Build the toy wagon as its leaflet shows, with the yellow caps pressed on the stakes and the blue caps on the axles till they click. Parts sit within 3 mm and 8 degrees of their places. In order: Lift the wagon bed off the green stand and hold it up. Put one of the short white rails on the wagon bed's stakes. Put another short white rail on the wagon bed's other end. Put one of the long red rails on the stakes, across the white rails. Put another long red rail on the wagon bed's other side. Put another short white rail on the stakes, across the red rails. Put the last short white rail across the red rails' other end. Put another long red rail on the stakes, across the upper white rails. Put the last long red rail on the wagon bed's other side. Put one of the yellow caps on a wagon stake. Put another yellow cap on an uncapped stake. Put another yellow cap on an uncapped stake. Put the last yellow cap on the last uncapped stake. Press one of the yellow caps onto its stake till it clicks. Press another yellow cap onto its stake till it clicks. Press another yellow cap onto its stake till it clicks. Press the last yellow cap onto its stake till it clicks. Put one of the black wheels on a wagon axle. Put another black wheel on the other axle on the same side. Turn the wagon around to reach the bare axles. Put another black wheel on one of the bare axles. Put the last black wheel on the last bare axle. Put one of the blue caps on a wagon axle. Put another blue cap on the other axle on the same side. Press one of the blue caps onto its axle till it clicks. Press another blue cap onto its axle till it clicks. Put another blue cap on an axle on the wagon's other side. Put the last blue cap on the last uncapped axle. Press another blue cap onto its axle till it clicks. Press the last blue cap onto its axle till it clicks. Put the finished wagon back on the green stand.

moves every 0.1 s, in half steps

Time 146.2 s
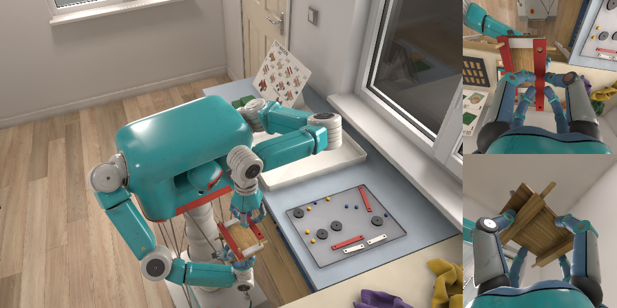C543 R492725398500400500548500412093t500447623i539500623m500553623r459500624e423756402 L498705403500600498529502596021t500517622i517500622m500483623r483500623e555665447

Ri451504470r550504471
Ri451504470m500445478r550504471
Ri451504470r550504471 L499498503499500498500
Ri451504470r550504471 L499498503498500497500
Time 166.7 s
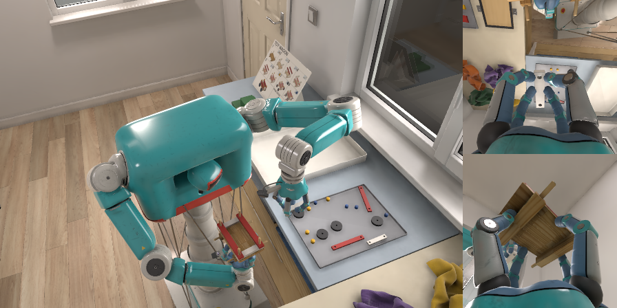C543 R492725398500400500548499412093t500447623i539500623m500553623r459500624e423755402 L526703410501600499407501536021t500517622i518500622m500483622r482500622e572665463

Ri451505469r550505470 L397472429500492500500
Ri451505469r550505470 L397488422497494499500
Ri451505469r550505470 L402498421497494499500e401490427
Ri451505469r550505470 L406500423497494499500e396492437
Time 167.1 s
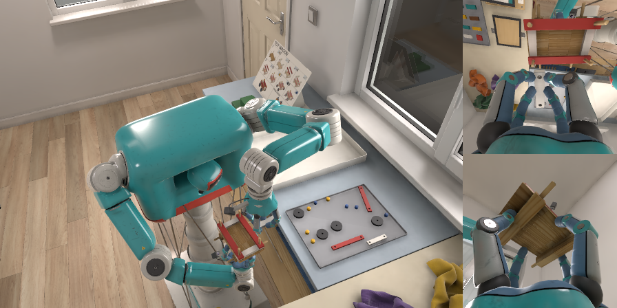C543 R492726398500400500548500412093t500447623i539500623m500553623r459500624e423755402 L504700393501600499405502531021t500517622i518500622m500483622r482500622e552661446

Ri451505469r550505470 L429512444
Ri451505469r550505470 L457528468498498501500
Ri451505469r550505470 L484524487
Ri451505469r550505470
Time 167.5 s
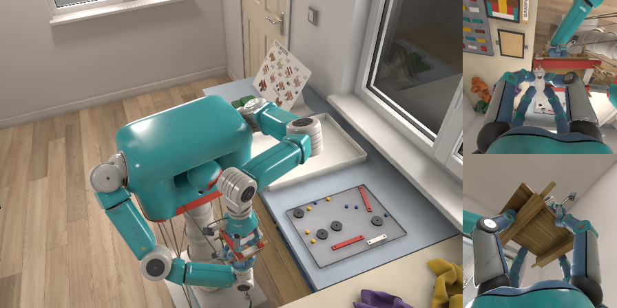C543 R492726398500400500548500412093t500447623i539500623m500553623r459500624e423756402 L494704384501600499404501529021t500517622i518500622m500483622r482500622e540663439

Ri451505469r550505470
Ri451505469r550505470 Li490499496m499512495r512499495
Ri451505469r550505470
Ri451505469r550505470 L499500503502502499500
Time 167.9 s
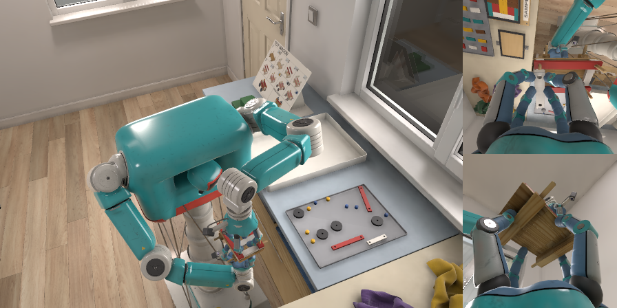C543 R492726398500400500548499412093t500447623i539500623m500553623r459500624e423756402 L494704384501600499404501529021t500517622i518500622m500483623r482500623e540663439

Ri451505469r550505470 L499502503502504499500
Ri451505469r550505470 L499506503i490499495m499513494r512499494
Ri451505469r550505470 L501508502
Ri451505469r550505470 L501512502
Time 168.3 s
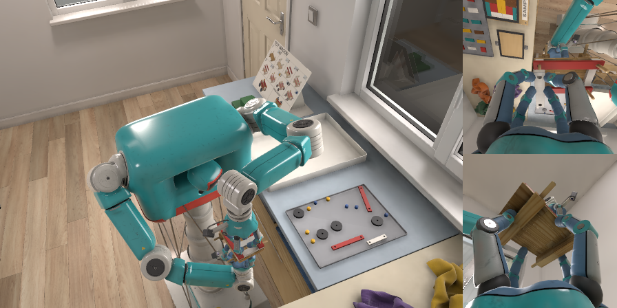C543 R492726398500400500548499412093t500447623i539500623m500553623r459500624e423756402 L494706384502600499405502530021t500517622i518500622m500483623r483500622e540664438

Ri451505469r550505470 L499514503
Ri451505469r550505470 L499510503
Ri451505469r550505470
Ri451505469r550505470 Li490499496m499512494r512499494
